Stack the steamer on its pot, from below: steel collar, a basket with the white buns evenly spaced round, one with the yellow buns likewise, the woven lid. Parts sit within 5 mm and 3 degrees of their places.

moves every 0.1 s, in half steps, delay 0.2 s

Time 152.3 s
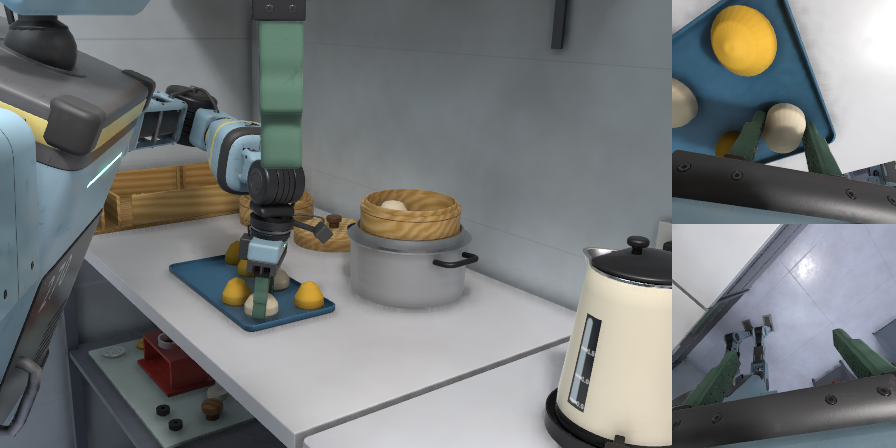C516 R493519359500600499509499400110e435489315 L471615525488599500492499400045e431544585

L545412524500480500500
L557412532500472500500e507468498
L563414534500468500497
L567418535500466500500
L570422538502466501500
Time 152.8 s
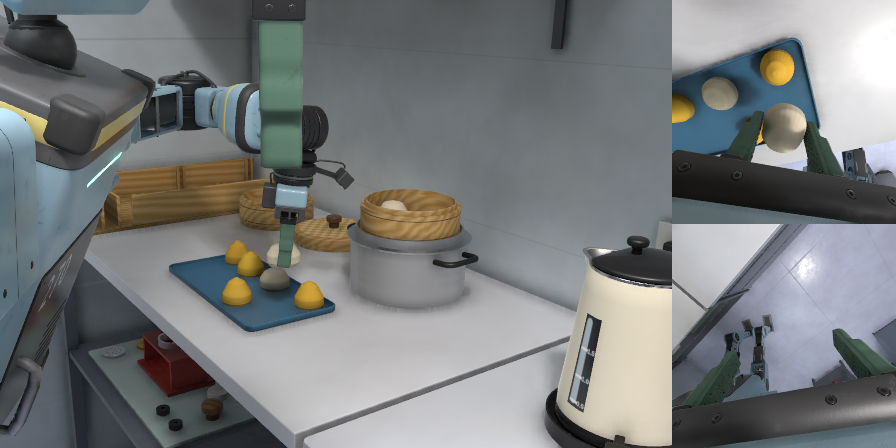C516 R493519359500600499509499400110e435489315 L482594531489599498508499400048e431538585

L573428541502466501500
L578432542500466500500
L582440543500466500500e543470479
L585452546500468500500
L591476548501468498500
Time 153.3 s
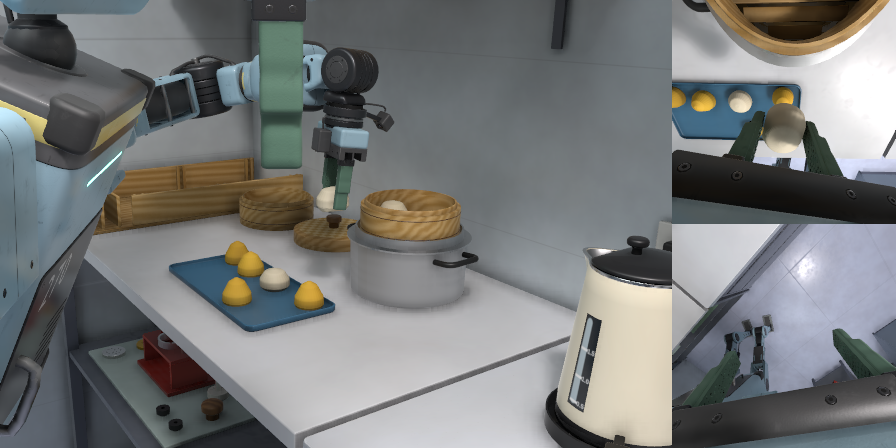C516 R493519359500600499509499400110e435489315 L504572543489599494543499410045e442530580

L588500548501472498500
L570524538501482498500
L547534525501490498500
L522528514
hold
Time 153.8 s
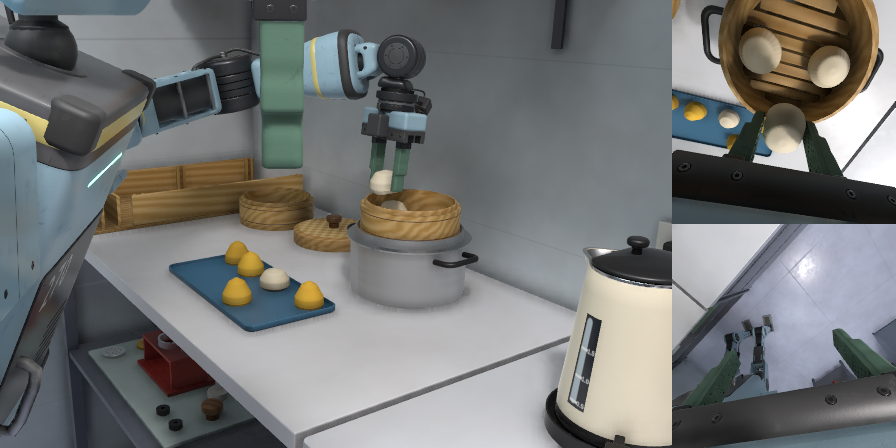C516 R493519359500600499509499400110e435489315 L524573553491599492561499421045e454529573

hold
hold
L500524500
L502548501
L502560501
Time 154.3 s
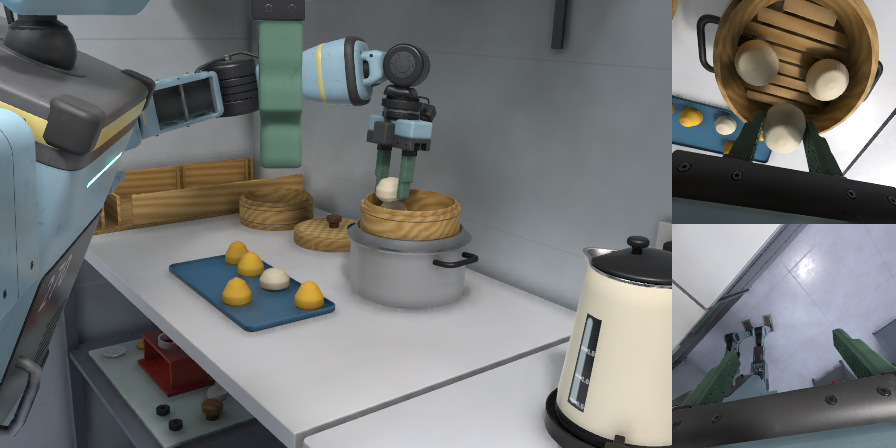C516 R493519359500600499509499400110e435489315 L525574554492599492561499421045e454530573

L500558500e500516503
L500542500
L500520500500500500517
L500506500
hold
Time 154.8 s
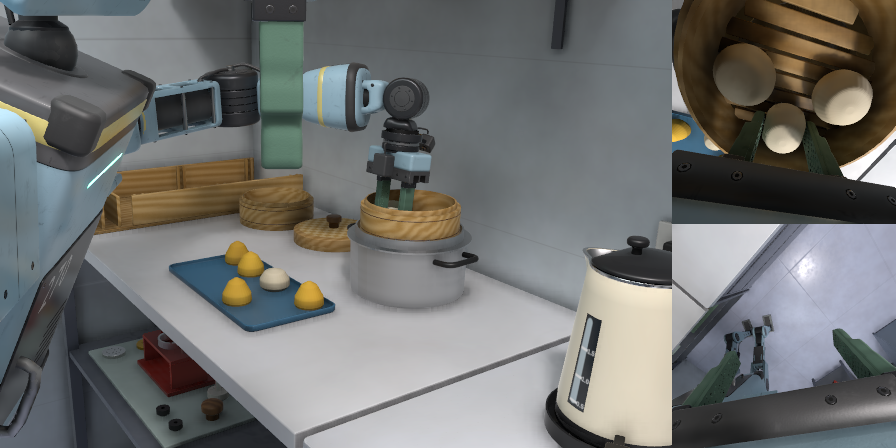C516 R493519359500600499509499400110e435489315 L525588554491599492561499421046e454535574

L500500500
L500496500
L500470500
L497440500
L490426499
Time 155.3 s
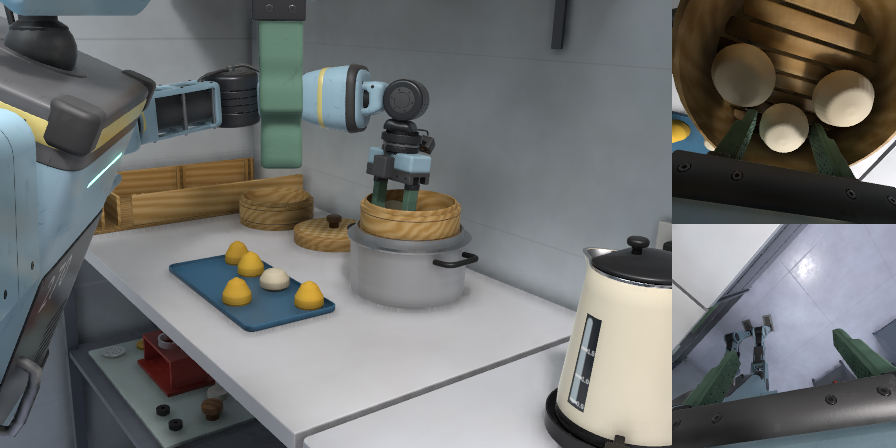C516 R493519359500600499509499400110e435489315 L525587554491599492561499421062e454535574

L476430500
L442450502501500498500
L409476503503502497500e421494545
L395500504504502495500
L394520503504502495500
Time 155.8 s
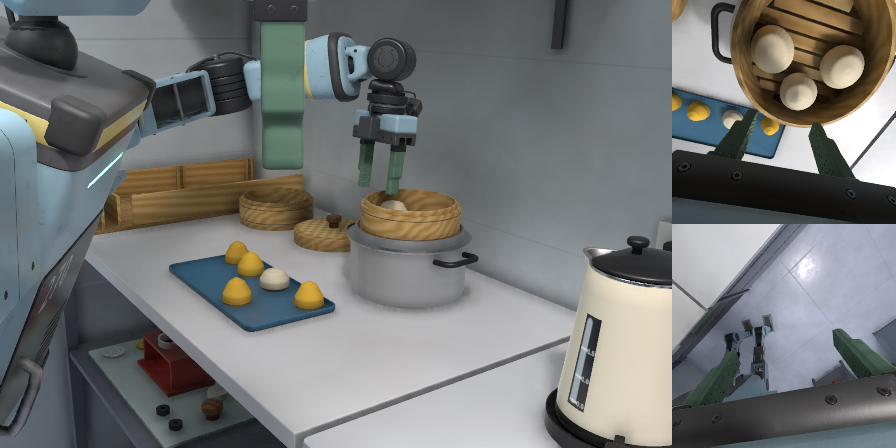C516 R493519359500600499509499400110e435489315 L516571554492599493561499421062e449530577

L400540502503502497500
L406554500503502497500
L416568501503502497500
L424578502503504497500
L435586501503502497500
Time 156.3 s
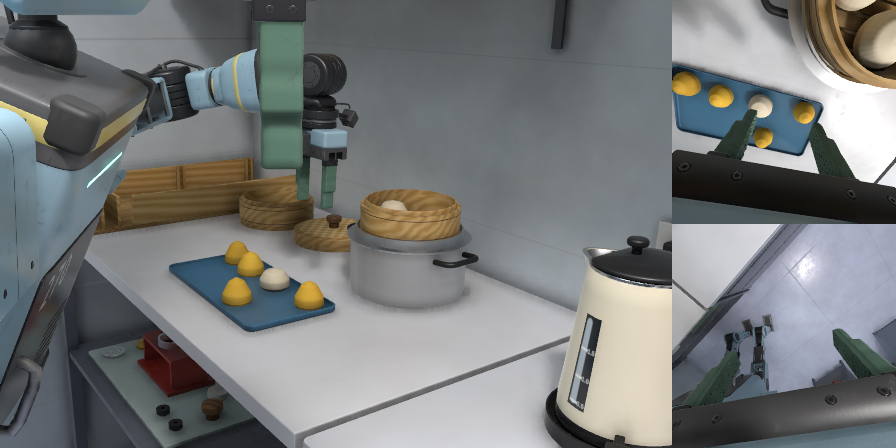C516 R493519359500600499509499400110e435489315 L487582555497600497559499419062e419536588

L449588500503502497500
L465574501503502497500
L476558500
L487532499
hold
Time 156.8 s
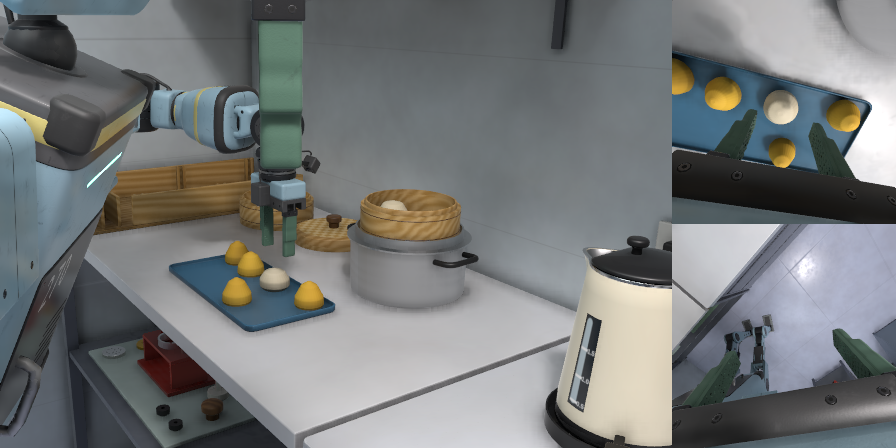C516 R493519359500600499509499400110e435489315 L475601555500600499557500418062e406540589

hold
L502500501
L502506501
L502530501
L502554501
L500558500
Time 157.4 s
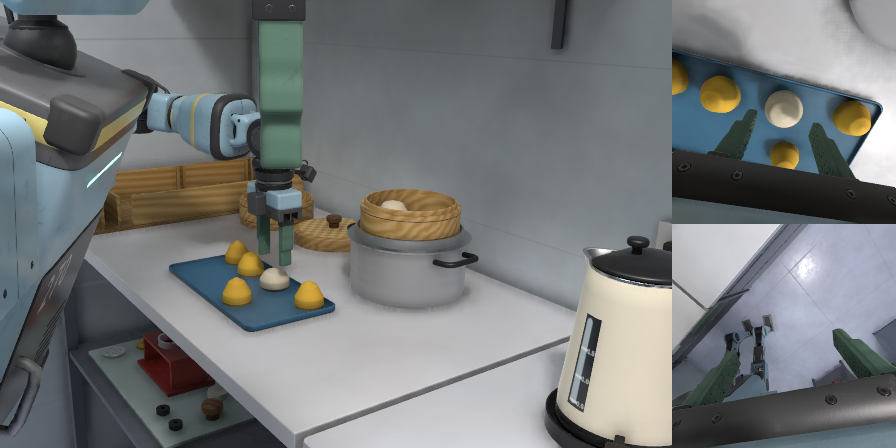C516 R493519359500600499509499400110e435489315 L474604555500600499557499418062e405541589

L500546500
L500526500
hold
hold
L500498500500500500484
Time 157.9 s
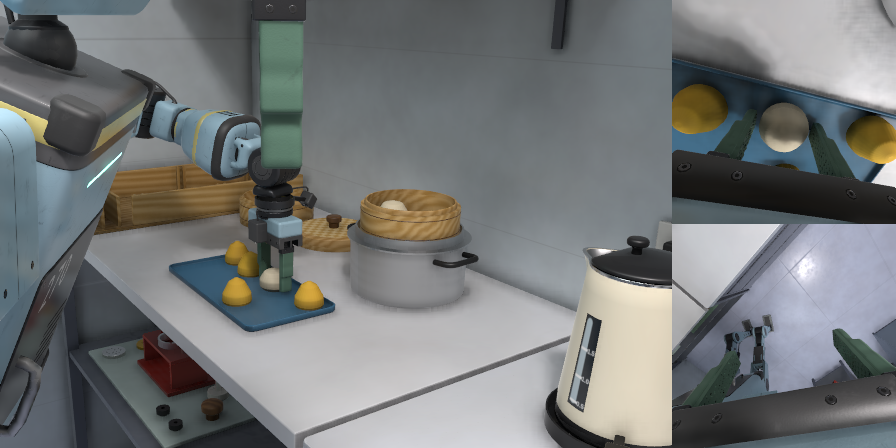C516 R493519359500600499509499400110e435489315 L474616555500600499557499418062e407542589

hold
hold
hold
hold
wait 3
L500496500
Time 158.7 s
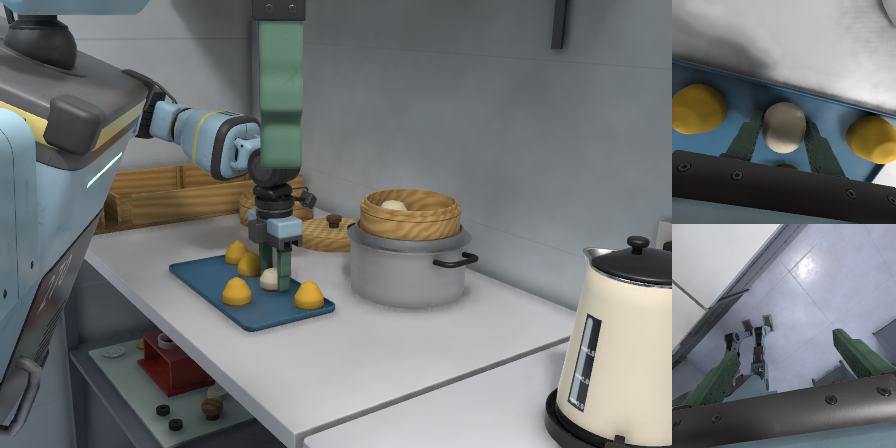C516 R493519359500600499509499400110e435489315 L474616555500600499557499418047e407542589

L500468500
L502436501
L507412501500498500500
L514398502
L529394504
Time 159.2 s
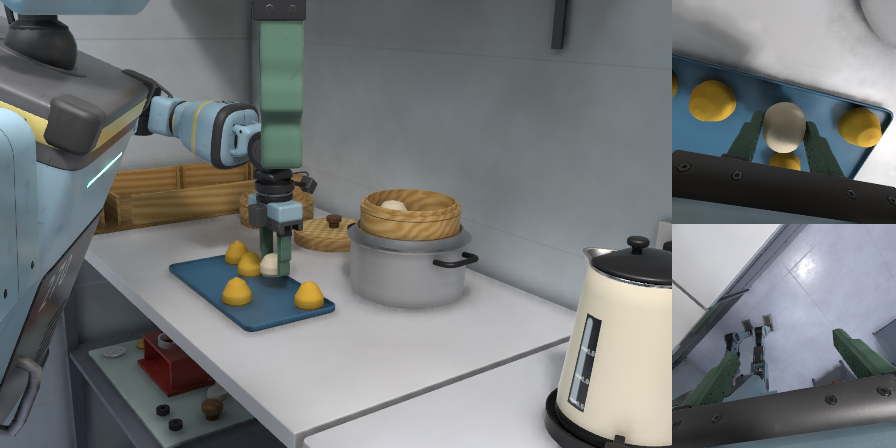C516 R493519359500600499509499400110e435489315 L475604556500600499558499418047e405541589

L543400509
Re500502500 L560410510500498500500e561478498
L573420514
L590426518500498500500
L599444518
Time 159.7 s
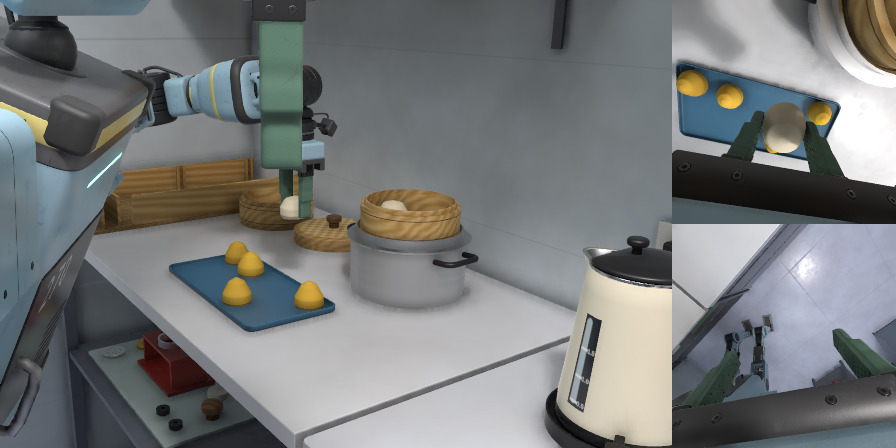C516 R493519359500600499509499400110e435489315 L485581558500600499559499419047e413538589

L605466517
L606478519501498498500
L609490521
L612500521e592480453
L610510520500498500500
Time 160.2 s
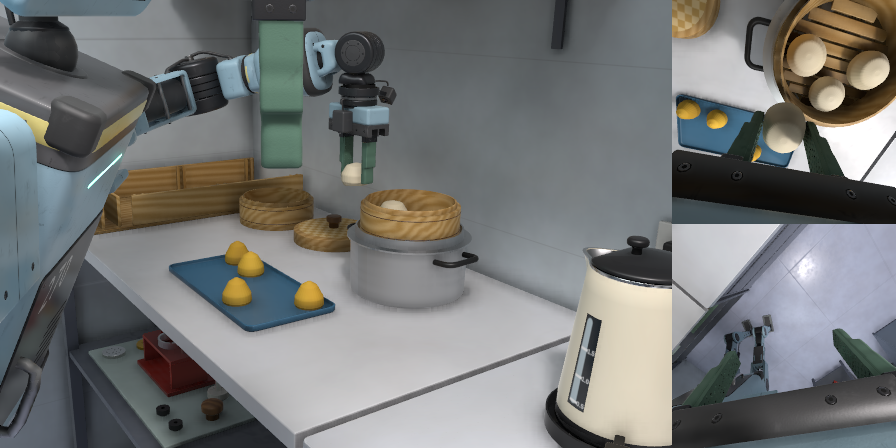C516 R493519359500600499509499400110e435489315 L513569563500600499560499420047e437531583

L608518520
L592526517
L572526515
L540518512
hold
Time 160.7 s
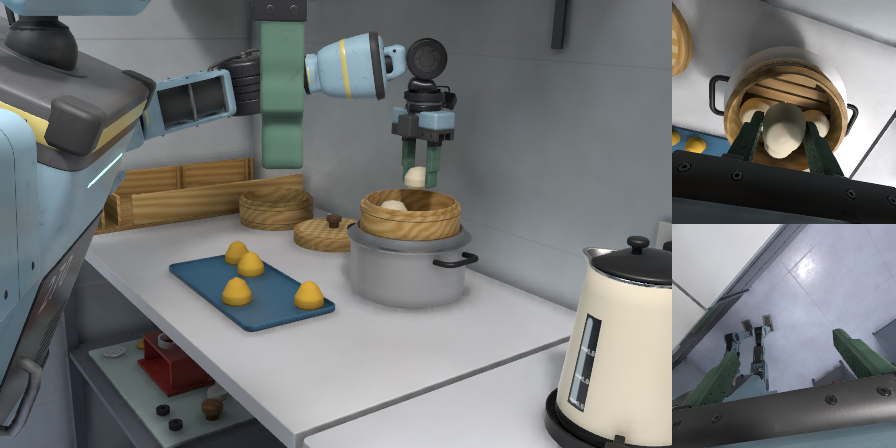C516 R493519359500600499509499400110e435489315 L540572567500600498561499420047e462528567

L502502504
hold
hold
L500502500
hold
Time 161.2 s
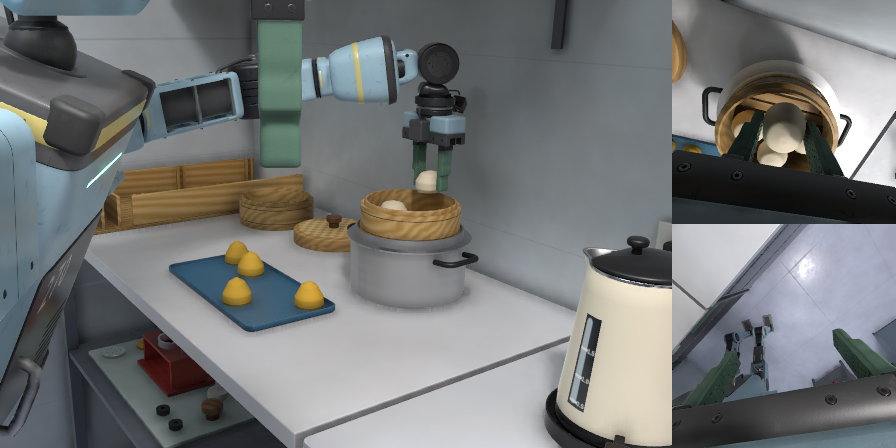C516 R493519359500600499509499400110e435489315 L544574568500600499561499420047e467529562

L499514502
L500536500
L500554500
L500560500
L500550500
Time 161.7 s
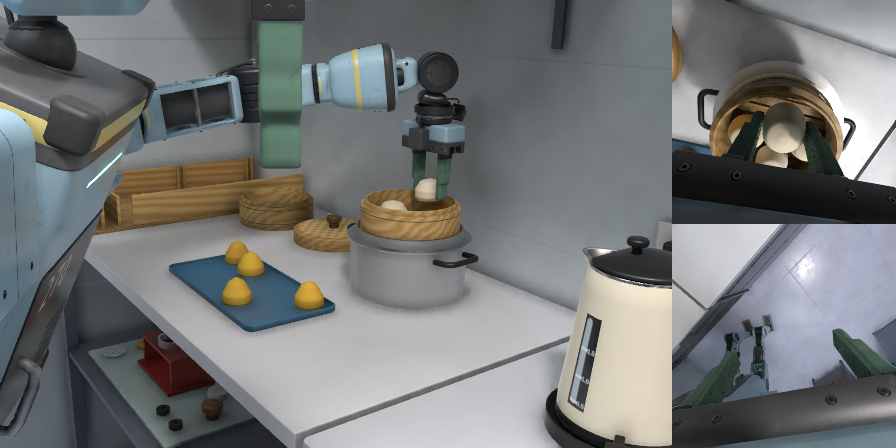C516 R493519359500600499509499400110e435489315 L544581568500600499561499421047e467532563

L500530500
L500514500500500500515
hold
hold
hold
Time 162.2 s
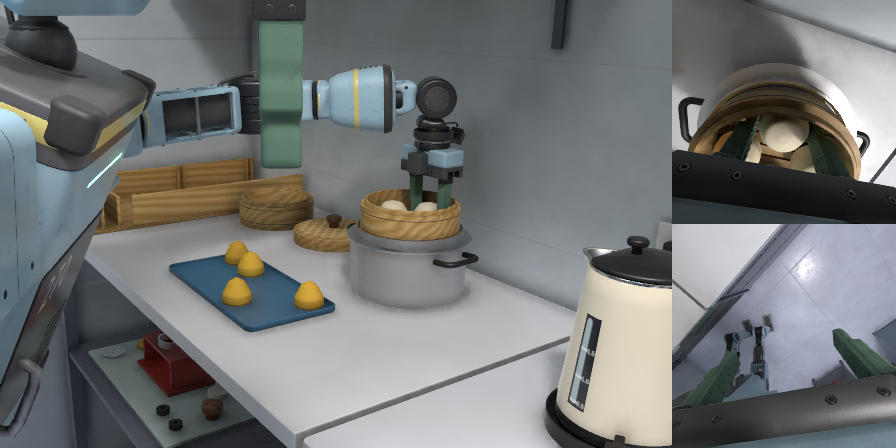C516 R493519359500600499509499400110e435489315 L544588569500600499561499420062e466536564

L500484500e501486498
L500454500e501472496
L495430503
L488426511
L469442532500504500500
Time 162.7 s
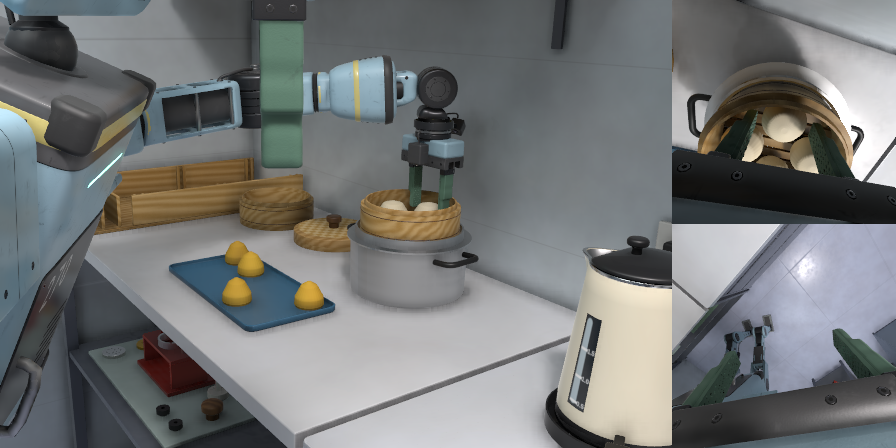C516 R493519359500600499509499400110e435489315 L543580569500600499561499420062e466531563

L443464559500510500500
L424486577500516500474
L419500580500522500500
L420506579500524500500e427504550
L421510577500526500500
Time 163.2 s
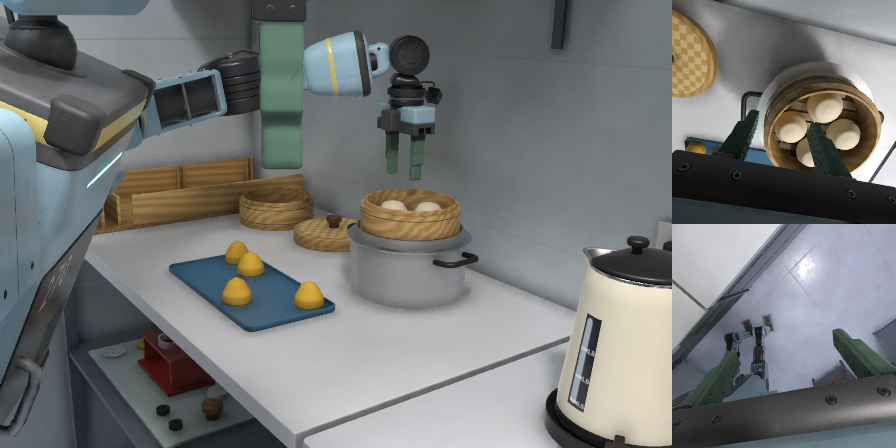C516 R493519359500600499509499400110e435489315 L528571584501600500551499414044e452530575

L421514577500526500500
L421518577502526501500
L423522579502526501500
L424524577500524500500
L423526576500524500500
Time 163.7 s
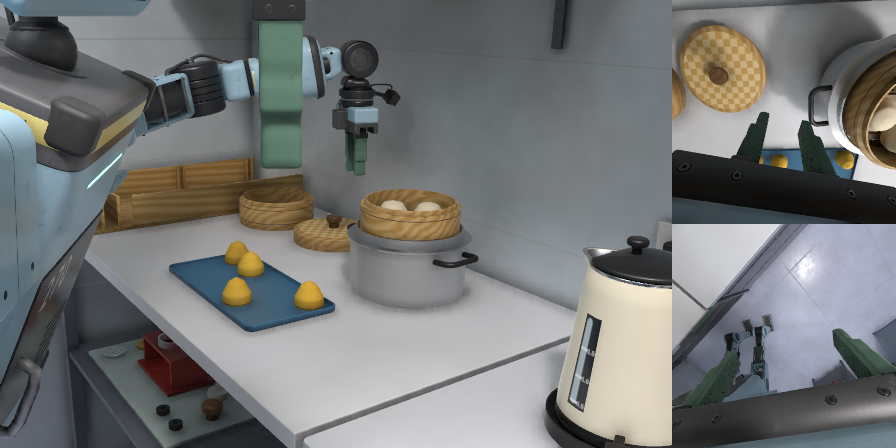C516 R493519359500600499509499400110e435489315 L509575604500600500531500405036e436532583

L423528576500526500500
L424530577500526500500
L425532576502526501500
L427536574502526501500
L427540574500526500500
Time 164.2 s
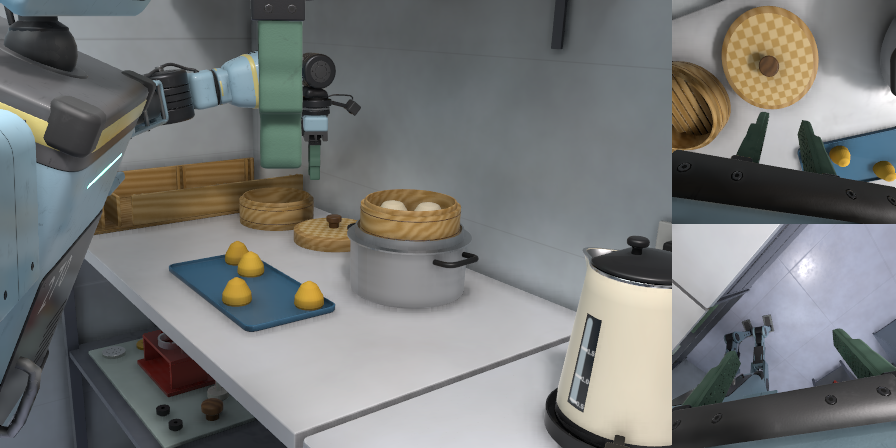C516 R493519359500600499509499400110e435489315 L486583627500600500505500400036e419537588

L427542571500524500500
L429546571501520498500
L439546563501514498500
L451542550502510501500
L471530530
